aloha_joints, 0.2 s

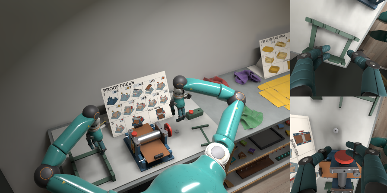R joints 130 91 -76 112 -66 102 55, 440 -289 169, 1 -1 -100, -100 5 -1, 36, tips 0 -27 145, 12 26 146, -12 26 146. L joints 129 74 -69 107 -65 103 -102, 454 184 181, -1 -1 -100, -98 -20 1, 42, tips 0 30 146, 12 -29 146, -12 -29 146. Torso joints 375. Base. Camera -371 443 1177, 65 -42 -63, -54 -84 0
[2.252, 1.287, -1.213, 1.860, -1.132, 1.805, -1.785, 0.33, 0.000, 0.030, 0.146, 0.012, -0.029, 0.146, -0.012, -0.029, 0.146, 2.270, 1.597, -1.326, 1.953, -1.149, 1.774, 0.955, 0.28, 0.000, -0.027, 0.145, 0.012, 0.026, 0.146, -0.012, 0.026, 0.146, 0.375, 0.000, 0.000, 0.000]

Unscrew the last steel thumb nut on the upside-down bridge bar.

[2.252, 1.288, -1.213, 1.860, -1.132, 1.804, -1.785, 0.33, 0.000, 0.030, 0.146, 0.012, -0.029, 0.146, -0.012, -0.029, 0.146, 2.322, 1.556, -1.314, 1.975, -1.100, 1.792, 1.390, 0.28, 0.000, -0.027, 0.145, 0.012, 0.026, 0.146, -0.012, 0.026, 0.146, 0.375, 0.000, 0.000, 0.000]
